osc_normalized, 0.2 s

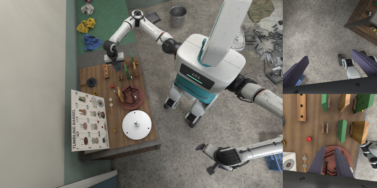R 315 -510 225, 0 0 -100, -74 67 0, 28. L 428 311 240, 0 0 -100, 0 -100 0, 128. Base. Camera 618 91 1163, -25 -32 -91, -65 76 -10

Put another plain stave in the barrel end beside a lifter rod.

[-0.093, -0.070, -0.012, 0.000, 0.000, 0.014, 0.51, 0.000, 0.000, 0.000, 0.000, 0.000, 0.000, -1.00, 0.000, 0.000, 0.000]
